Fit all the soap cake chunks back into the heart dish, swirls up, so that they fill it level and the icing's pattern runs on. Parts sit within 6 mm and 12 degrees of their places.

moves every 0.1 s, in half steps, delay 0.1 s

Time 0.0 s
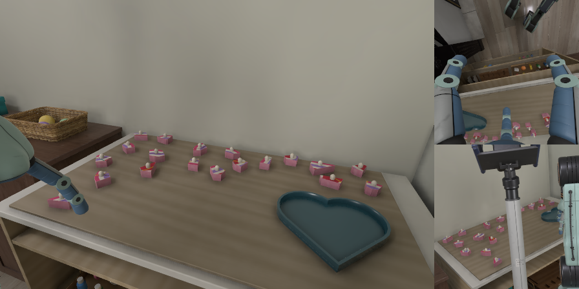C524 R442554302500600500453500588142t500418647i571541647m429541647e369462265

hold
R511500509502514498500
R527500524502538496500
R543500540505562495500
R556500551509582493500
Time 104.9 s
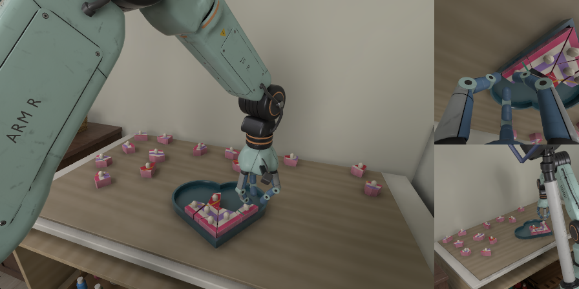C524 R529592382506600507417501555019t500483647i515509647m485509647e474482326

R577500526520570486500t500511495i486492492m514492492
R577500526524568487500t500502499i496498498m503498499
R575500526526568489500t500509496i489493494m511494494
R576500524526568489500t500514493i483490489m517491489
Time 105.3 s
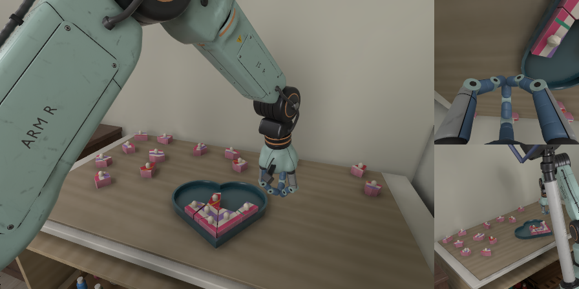C524 R544592387519597515450496586002t500489644i507504643m492504643e477485327

R577502526530568490500t500499502i503502503m498502503
R577502528533566492500t500496502i503502502m498502502
R577502526535564494500t500497503i504503503m497503503
R580500524537564497500t500502499i496498498m503499498
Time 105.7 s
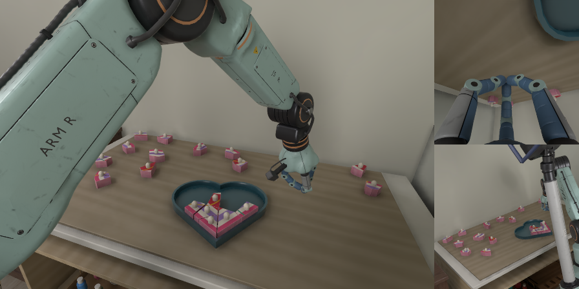C524 R562592393534591523497476597003t500489645i508504645m492504645e483490329

R575500526541562497500t500500501i501501502m499501502
R577502526545560498500t500505498i494497497m506496497
R578502524546558500500t500498501i502501501m498501501
R578502524548558502500t500499501i502501501m498501501
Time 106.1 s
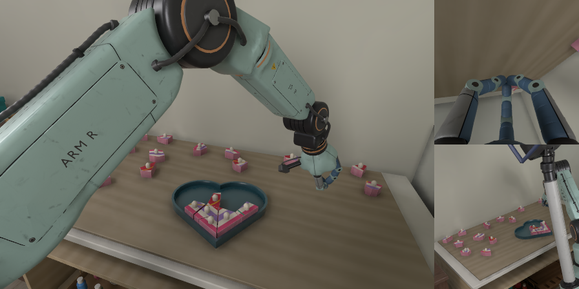C524 R579592399547583531540449576000t500491645i507504645m493504645e489497332

R575502526550554504500
R577502526552552504500
R579502526554552505500
R579502528556550507500
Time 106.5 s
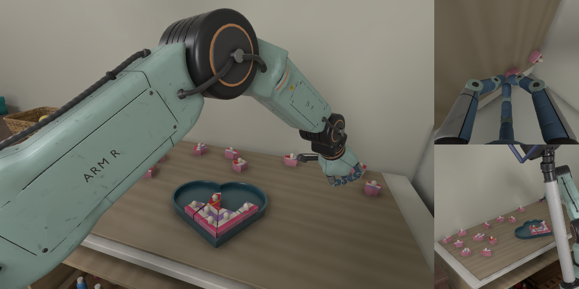C524 R596592405558572539565431531005t500489647i509505646m491505646e497506334

R577502528558546507500
R577504526560544507500
R576504524559542509500
R570506523557536509500
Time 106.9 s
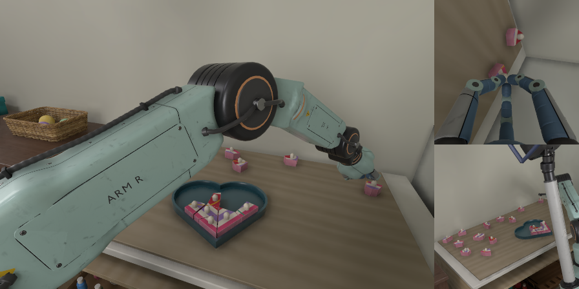C524 R616592411568557545572438470005t500489647i509505646m491505646e507525336

R556508519547528508500
R540508515534518504500
R523506509520510501500
R510502503508504499500
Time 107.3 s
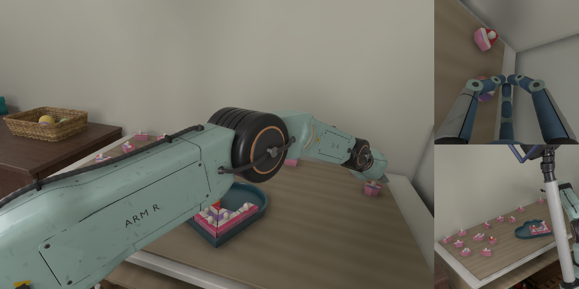C524 R625593415573549549569452445005t500489647i509505646m491505646e511537336

R504500500504502500500
R502500500
hold
hold
R500502500500500498500
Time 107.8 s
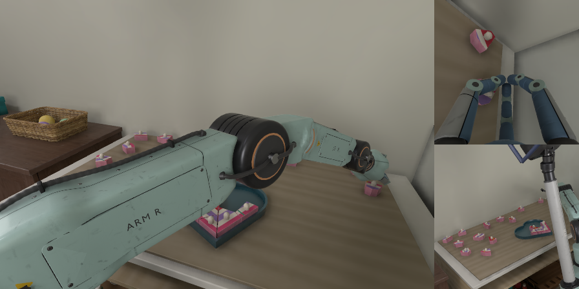C524 R626593415573548549568454443005t500489647i509505646m491505646e512539336

R500506498500500496500
R502518500
R504528502
R504528502
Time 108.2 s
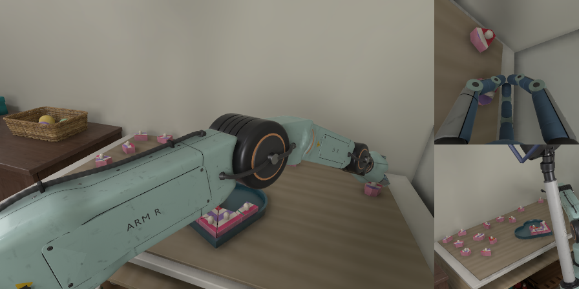C524 R626595415574546549567453443005t500489647i509505646m491505646e512540336

R500518500500500502500
R489510493493500509500
R478502483486500518500
R465496475476502527500
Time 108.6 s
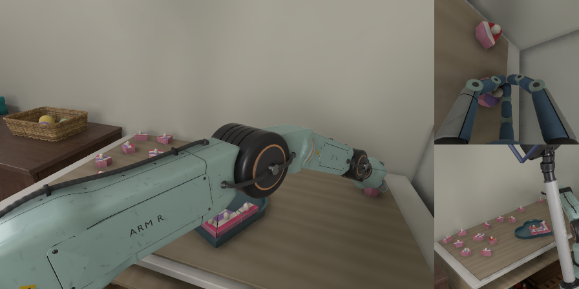C524 R625600415572550548569454444005t500489647i509505646m491505646e512543336

R454496468471504535500
R444496461471504537500
R441498458471502537500
R441498458473502537500
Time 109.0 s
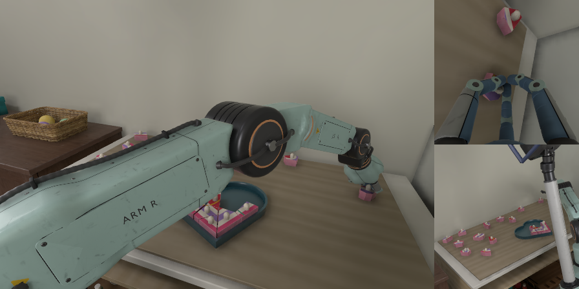C524 R614599406557575533579461452005t500490646i509505646m491505646e509531336

R443500459477502535500t500498501
R445500459481500536500
R445502457485498536500
R443502455487498537500
